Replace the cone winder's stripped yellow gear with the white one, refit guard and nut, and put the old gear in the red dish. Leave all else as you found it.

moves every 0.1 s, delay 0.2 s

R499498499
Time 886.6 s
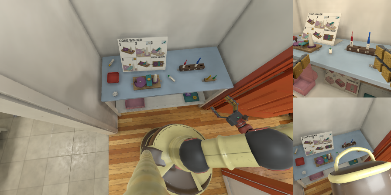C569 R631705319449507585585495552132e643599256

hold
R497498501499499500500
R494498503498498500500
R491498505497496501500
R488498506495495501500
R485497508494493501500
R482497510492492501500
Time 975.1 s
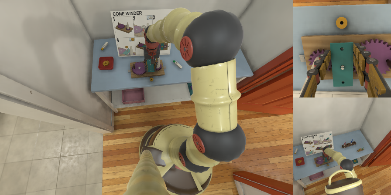C569 R509679376500600500401500488049e532547296

R501502498
hold
R501499498
hold
R501499499500500500511
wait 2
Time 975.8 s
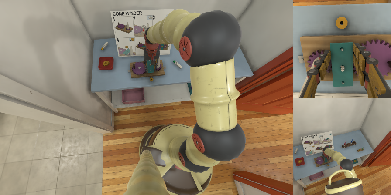C569 R509681376500600500401500488049e532547296

hold
R500498499
hold
R500495499
R501483498
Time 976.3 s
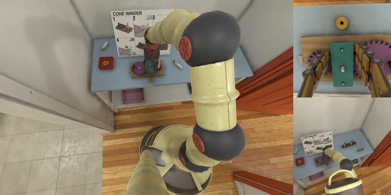C569 R509681376500600500401500488060e532547296

R501471494500500500484
R503470478
R505479463
R505491462
R504499471499501500500
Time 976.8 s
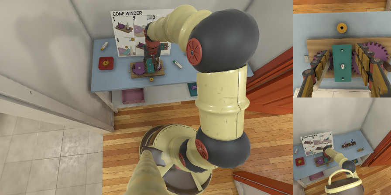C569 R509671368500600500401500488060e535540286

R503503484
hold
hold
hold
hold
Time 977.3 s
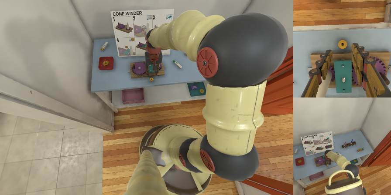C569 R510671361500600500401500489044e536538281

hold
R500511499500500500496
R500524499
R500530498
R500526498
R500522498
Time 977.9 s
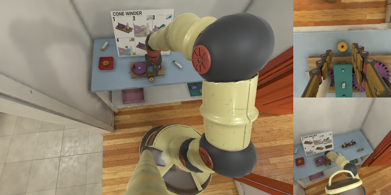C569 R510679360500600499401500489040e534541286

R501517498
R501515499
R501514499
R500508499
hold
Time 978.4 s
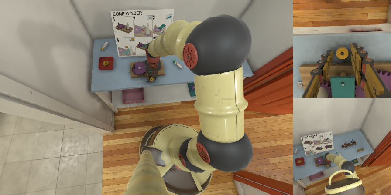C569 R510689360500600499401500489040e533545290

hold
R501498499501500500460
hold
hold
hold
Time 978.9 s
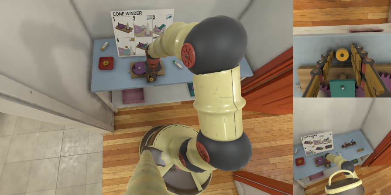C569 R510691360500600500401500489040e532546291

hold
hold
hold
hold
hold
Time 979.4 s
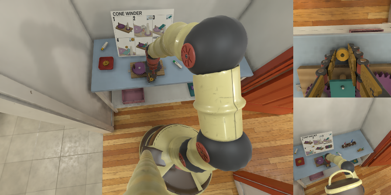C569 R510691360500600500401500489026e532546291

hold
R500496499
R500486499
R501475499
R501470499
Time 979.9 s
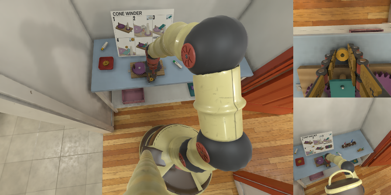C569 R510689360500600500401500489025e533545290

R501474499
R500485499
hold
hold
R501498499
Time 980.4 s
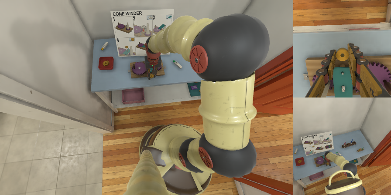C569 R510680360500600500401500489025e534541285

R501495499
R501483501
R500472505
R498473521
R496483537
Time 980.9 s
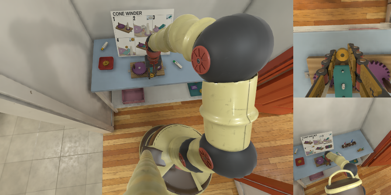C569 R510676361500600500401500489025e535540284

R495493548499500500500
R495499547
R497505534
R498509519
R500506507
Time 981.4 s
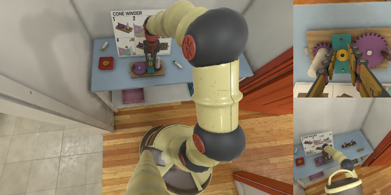C569 R508671382500600498401500489025e533546296

hold
hold
hold
R500499499
R500500499
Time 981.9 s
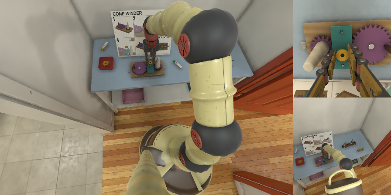C569 R508673384500600500401500489025e532548299

R500502499
R501503499
R501503499
R501503499
R501503499
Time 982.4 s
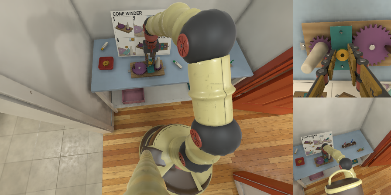C569 R508675384500600499401500489025e532549299

R500504499
R500503499
R500501499
hold
hold
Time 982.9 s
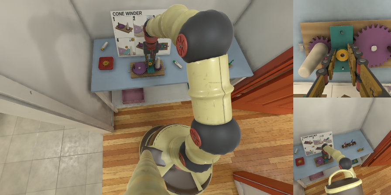C569 R508677385500600500401500489025e531550301

hold
R500499499500503500500
R500499499500522500500
R500499499500542500500
R500499499500552500500
R500499499501554500500
R500499499501555500500
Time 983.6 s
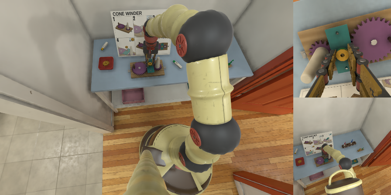C569 R508677385500600499404500528025e531550301

R500499499500555500500
R500499499500555500500
R500499499501554500500
R500499499500554500500
R501499499500554500500
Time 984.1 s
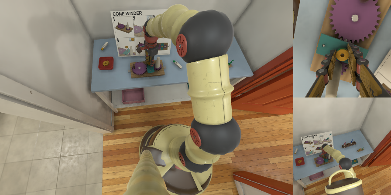C569 R508677385500600500470500596025e531550301

R501499499501554500500
R501499499500551500510
R501499499500533500500
hold
hold
